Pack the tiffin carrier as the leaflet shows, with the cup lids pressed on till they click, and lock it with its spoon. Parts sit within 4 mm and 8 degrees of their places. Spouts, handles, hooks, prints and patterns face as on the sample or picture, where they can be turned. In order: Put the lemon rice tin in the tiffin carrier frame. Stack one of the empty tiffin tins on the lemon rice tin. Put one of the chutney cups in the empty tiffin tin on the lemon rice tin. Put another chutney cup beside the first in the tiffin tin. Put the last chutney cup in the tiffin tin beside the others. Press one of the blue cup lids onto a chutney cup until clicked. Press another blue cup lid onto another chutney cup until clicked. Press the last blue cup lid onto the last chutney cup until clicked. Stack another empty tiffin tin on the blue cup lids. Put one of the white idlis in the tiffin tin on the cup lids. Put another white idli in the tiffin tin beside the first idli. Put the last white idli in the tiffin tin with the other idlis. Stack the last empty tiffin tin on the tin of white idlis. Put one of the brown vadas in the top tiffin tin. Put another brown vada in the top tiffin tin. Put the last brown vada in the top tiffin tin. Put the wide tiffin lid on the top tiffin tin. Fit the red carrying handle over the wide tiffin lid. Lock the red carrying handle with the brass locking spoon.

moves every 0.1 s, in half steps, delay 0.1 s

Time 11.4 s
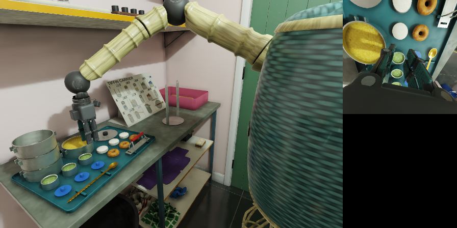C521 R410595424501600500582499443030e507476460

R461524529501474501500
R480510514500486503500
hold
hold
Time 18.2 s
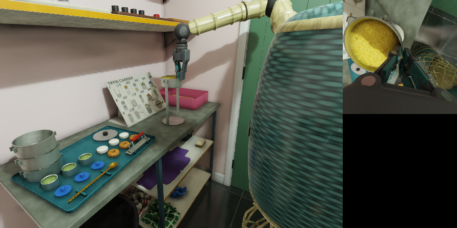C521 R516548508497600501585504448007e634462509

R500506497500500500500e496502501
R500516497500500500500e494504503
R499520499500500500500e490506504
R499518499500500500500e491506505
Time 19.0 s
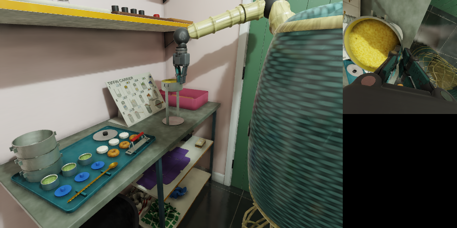C521 R516553508499600500585501448007e632463510

R500512497
R500534497501500499500
R499560499e478514512
R497576500e481524518
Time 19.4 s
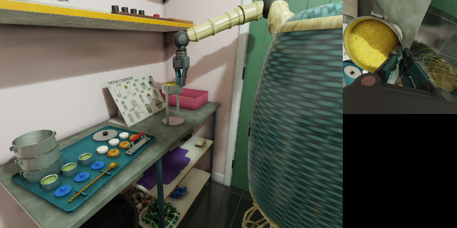C521 R516561508500600501586500448007e629464511

R501582499e481526518
R501582499e475524518
R499586499e473524518
R499584499e471524516
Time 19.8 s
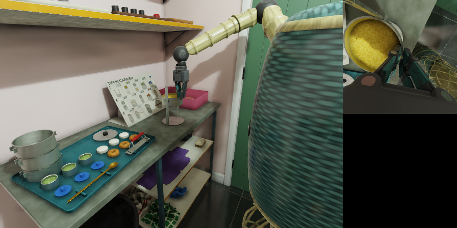C521 R516580508500600500586500448008e623470515

R500582497e468526516
R500580497e467524515
R499564499e474520511
R500544500501500504500
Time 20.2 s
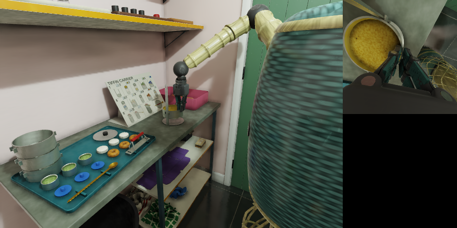C521 R516598508500600500586500448007e616475518

R500528497
R500520497501500504500
R499510499
R501502499500500500513
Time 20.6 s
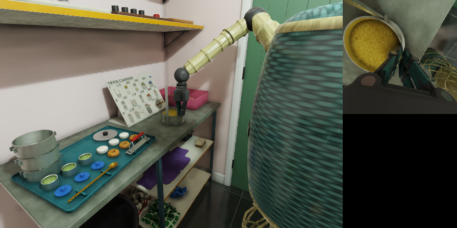C521 R516604508498600501585502448007e615477519

hold
hold
hold
hold
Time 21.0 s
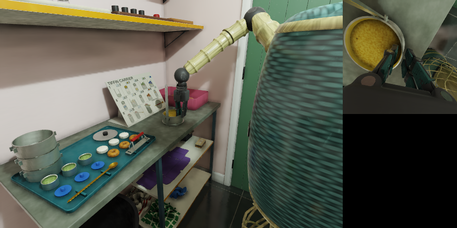C521 R516603508498600501585502448021e614476519

hold
R499482499
R499464496500500500509e514490495
R495456486e512484492
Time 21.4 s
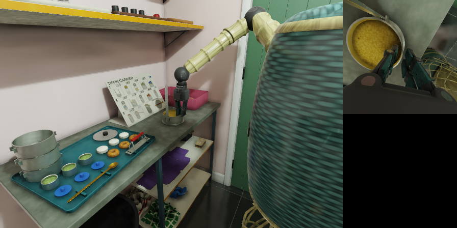C521 R516600507498600501585502448024e616475518

R488458470e496478490
R475466444501496499500e471470487
R464474418e447464484
R457480406500496500500e433462481
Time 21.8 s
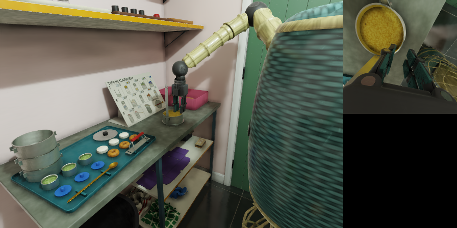C521 R511592496498600501586502450030e610469515

R457482406500494500500e427462478
R453484407e421466475
R446484408497496500500e416470472
R437484414e412472468
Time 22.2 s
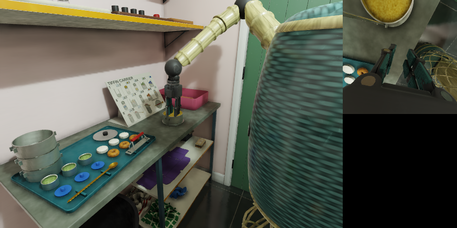C521 R501588475499600502588502453030e592460509

R433482418e410476467
R431484422e412480465
R427484426e413484461
R424484429e415490460
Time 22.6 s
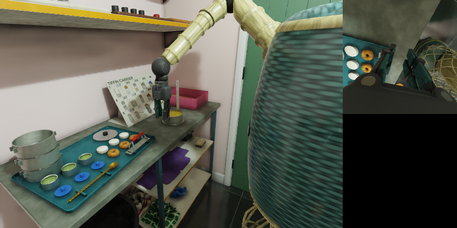C521 R484584456499600501588502453030e572455500

R421482429500498500500e416492458
R421482429
R424484429497500500500
R423484430e426502457
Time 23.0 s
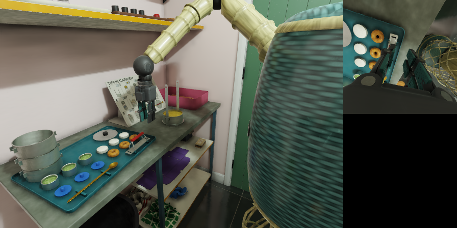C521 R469581442500600501589501454030e554453489

R423484430e428504456
R423484430e429504452
R424482429e433506450
R425480430e435508449
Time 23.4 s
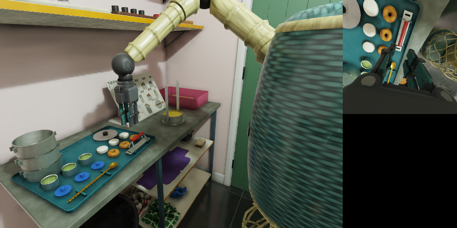C521 R452577426500600501589501454030e538454478

R424480432e436510447
R422478433500500500500e439510445
R422478433e442514445
R421478434
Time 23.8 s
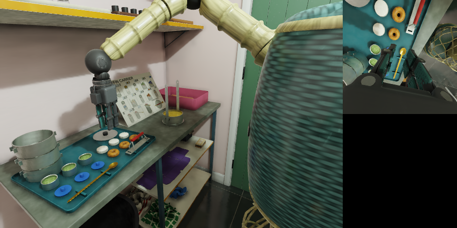C521 R435573410500600501589500454030e524457465

R420480439
R414484447
R408492455e439540450
R402502466499498501500
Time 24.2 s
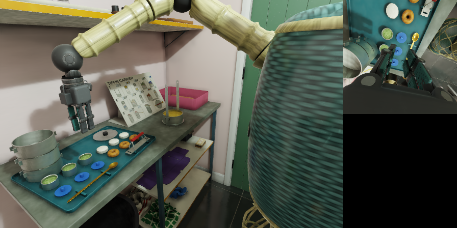C521 R416569398500600501589500454030e511463452

R399508475
R400510482
R404512486
R424512492
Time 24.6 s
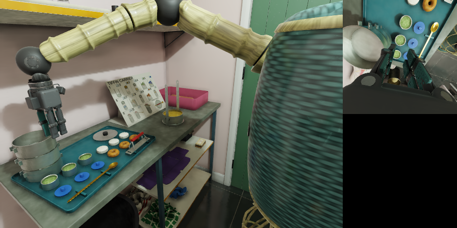C521 R394571392501600500589499455030e498476440

R448510497
R474504502
hold
hold
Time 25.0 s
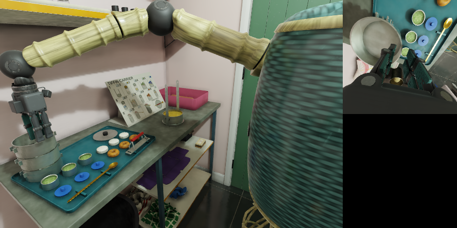C521 R387572392500600500589500454030e494481435

hold
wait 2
R499500501
Re498508504
hold
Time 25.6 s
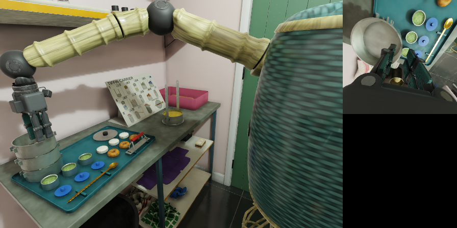C521 R387572392500600500589500454030e494482436

hold
hold
R500500500
R500510500
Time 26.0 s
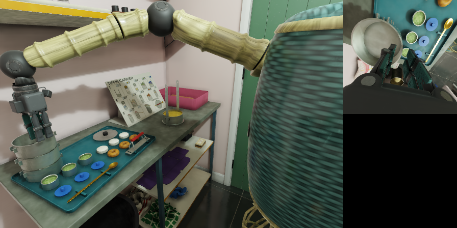C521 R387572392500600500589500454030e494482436

R501526499
R501536499501502499500
R501538499
R500528500500500500500
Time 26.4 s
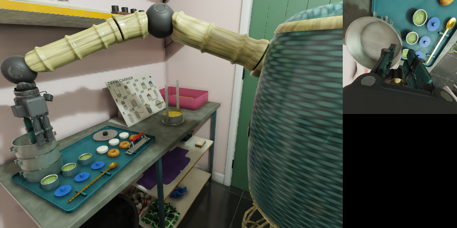C521 R387578392500600501589500454030e492485435

R501512501
hold
hold
R499500499500500500470
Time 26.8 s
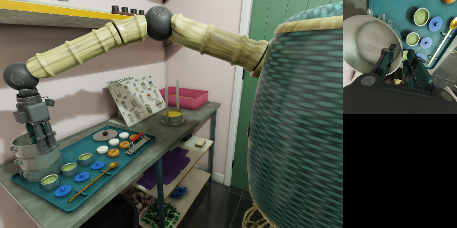C521 R387581392500600501589500454030e492486435

hold
hold
hold
hold
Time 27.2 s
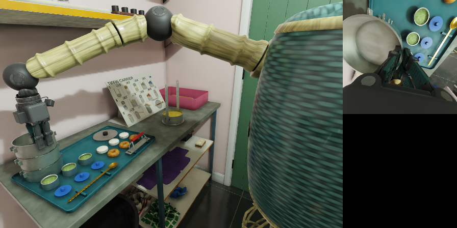C521 R387581392500600501589500454007e492486435

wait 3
R503486500
R507474502
R528476512
R555486523e534460548
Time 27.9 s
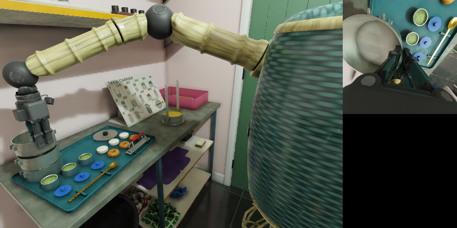C521 R388578393500600501589500454007e494482437

R578488533500502503500e549444564
R592490542e561438567
R598490548501502501500e563442567
R593490552
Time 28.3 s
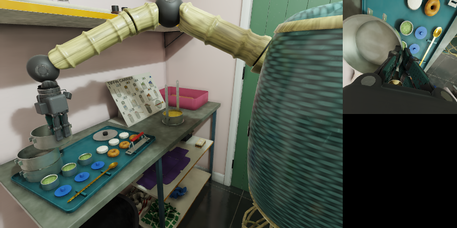C521 R408576402498600501588502453007e507469452

R589490562500502500500
R582488571501502501500
R574484578503502500500e569466561
R567484582503502500500e571476563
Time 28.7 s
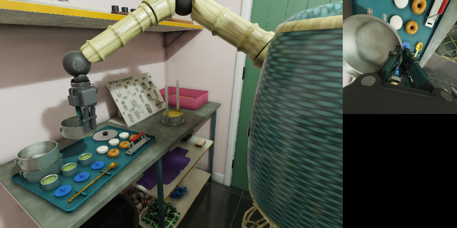C521 R424574416497600502587504452007e522459466

R560486589501502501500e571480560
R557484592501502501500e574482557
R556482591503502503500e574484554
R554482592e575486553
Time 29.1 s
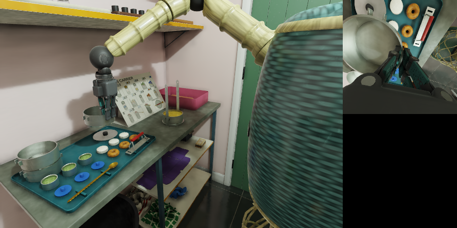C521 R437571436495600503587506450007e539455480

R554482592503502503500e575490550
R554482592e577494549
R556482591504502502500e577496546
R554482589504502502500e580498543
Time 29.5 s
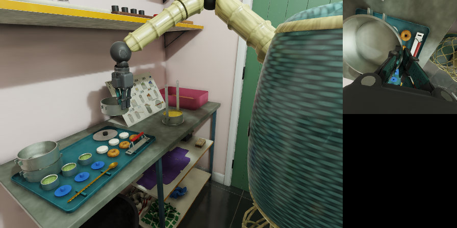C521 R451566459493600504586509449007e556454491

R553484590503502503500e581502542
R553484590503502503500e582506540
R556482591503502503500e583508537
R554482589503502503500e583510535
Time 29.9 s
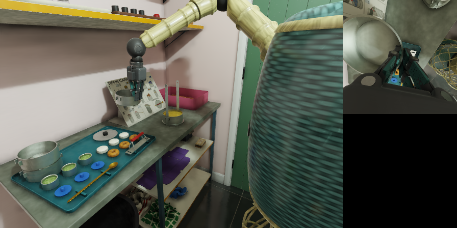C521 R461563477491599506585511448007e575455501

R554480589e581514530
R554482589504502502500e580516529
R556482588
R561478585503500503500
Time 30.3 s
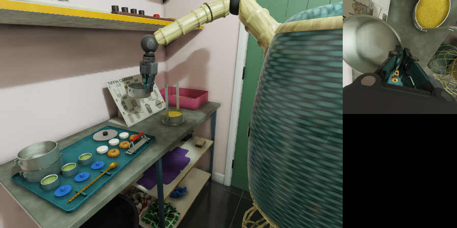C521 R473560497489599507584513447007e593459508

R570474574e594522521
R579470560503500503500e603526518
R588466540504498502500e609526513
R590464525504496502500e609528507
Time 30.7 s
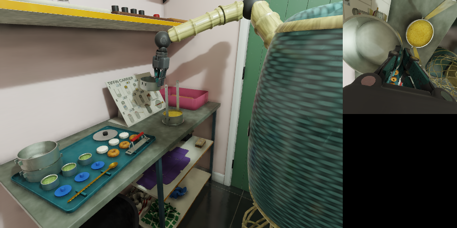C521 R489554513486599508584516448007e616465513

R573468508e586526504
R550478497501498499500
R523488498
hold
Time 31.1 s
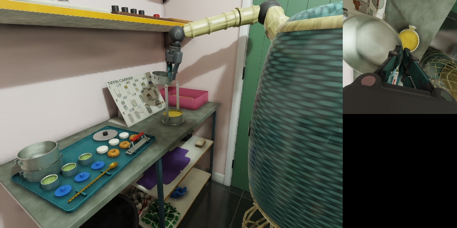C521 R504549515485599509585517450007e630470514

R501496499500500500500
hold
hold
R497498497
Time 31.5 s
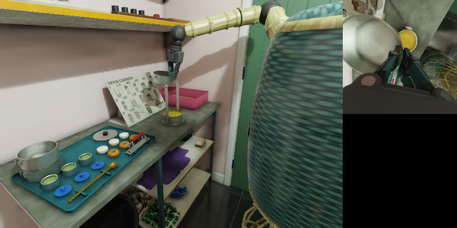C521 R504549515485599508585517450007e631470514

hold
R504502493497500494500
R516506488489500483500
R527508479488500478500
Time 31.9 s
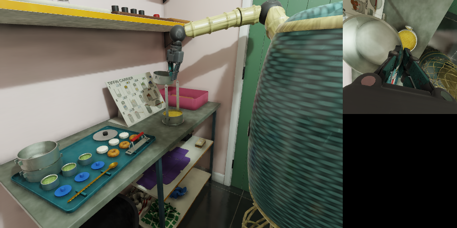C521 R505549514489599506586513450007e628469514

R537508473492500483500
R542504471495500491500
R539500474e530516502
R523498484499500499500e523514503
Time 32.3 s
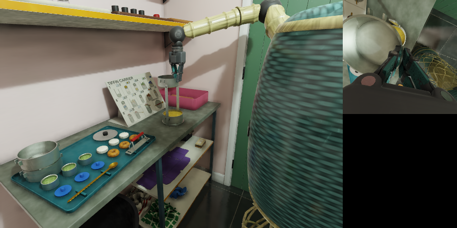C521 R513551509500600500586501449007e632469513

R509500492
R500504497
R500514497
R500524497
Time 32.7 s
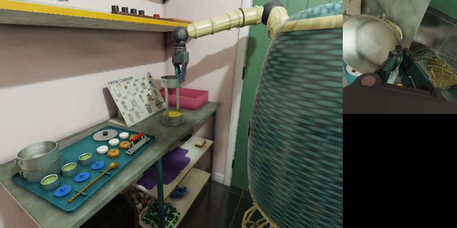C521 R515551508500600500586500449007e634471514

R499530499
R499528499
hold
hold
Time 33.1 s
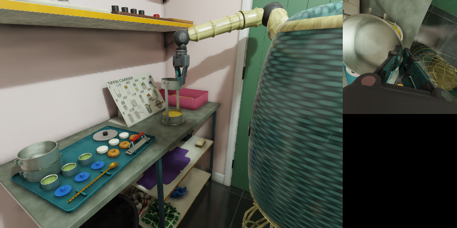C521 R515556508500600500586500449007e632471514

R499500496
hold
hold
R500516497504496493500
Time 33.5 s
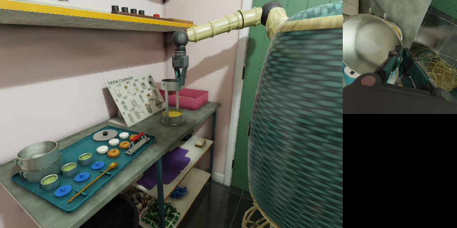C521 R515556508500600500586500449007e632471514

R500536497509494489500e466486499
R497560497e466498505
R499574499e471514511
R501580499e474522513
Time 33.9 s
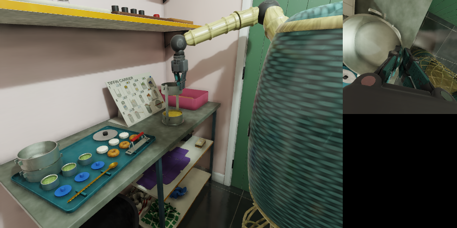C521 R515565508505600504587498451007e625470515

R500582497500500500500e476524515
R499580499e476524515
R500576497e477522514
R501560499e480518511
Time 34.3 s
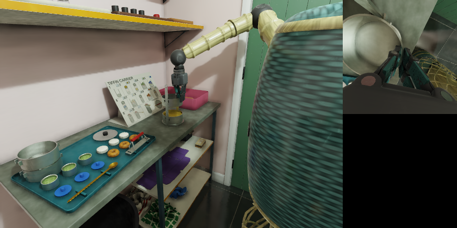C521 R515584508506600504587497451007e619475518

R501544499e486514508
R500530497e491510505
R499520499
R499510499
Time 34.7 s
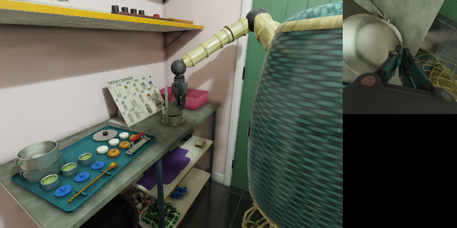C521 R516593508506600504587497451007e616478520

R499502499500500500513
R500500500500500500500
hold
R500498497
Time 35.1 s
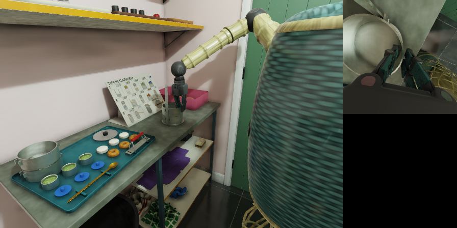C521 R515594508505600504587498451020e616478520

hold
hold
hold
hold
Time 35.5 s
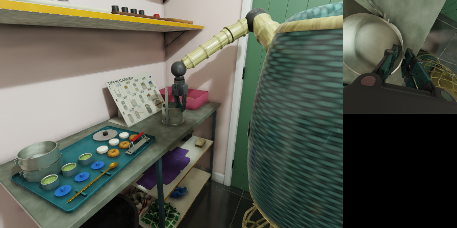C521 R515594507505600504587498451020e616478520

hold
hold
R500498497
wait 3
R501482499
R500462497500500500539
R499454496e516488493
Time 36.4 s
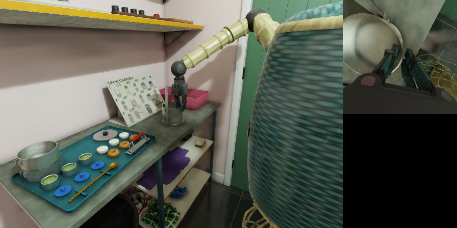C521 R516591507505600504587498451020e618476519

R497456489500498500500e511490495
R491472462500496500500e493484493
R485486432500492500500e468476489
R478496410499490499500e454472489
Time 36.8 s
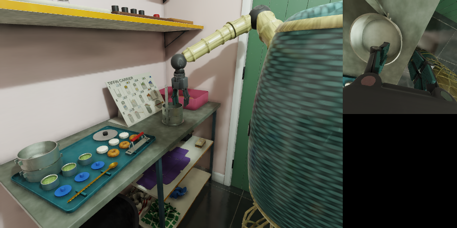C521 R514584499505600504589498454059e617472517

R474500400499488501500e441470487
R471506397499488501500e432472487
R467506399499488501500e424474484
R460508403497488500500e414476479
